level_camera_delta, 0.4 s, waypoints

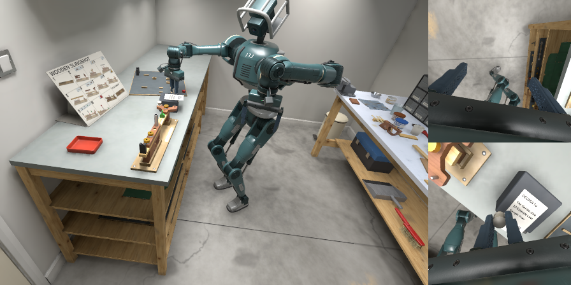R -173 543 1232, 0 100 0, -80 1 60, 20. L 212 422 725, 1 100 0, -94 1 35, 110. Base. Camera 690, 6 58 81, 99 -10 0

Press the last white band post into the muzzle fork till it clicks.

R519496408499496500490 L500500500500500500500
